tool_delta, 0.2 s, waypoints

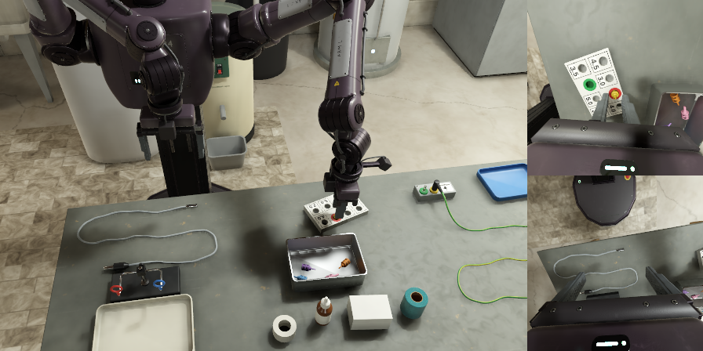R -202 720 783, 0 100 0, 100 0 7, 110. L 184 866 741, -2 100 0, 5 0 -100, 23. Camera 917, 0 71 70, 100 0 0

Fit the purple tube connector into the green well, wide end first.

R500500500500500500500 L499510470500491506500
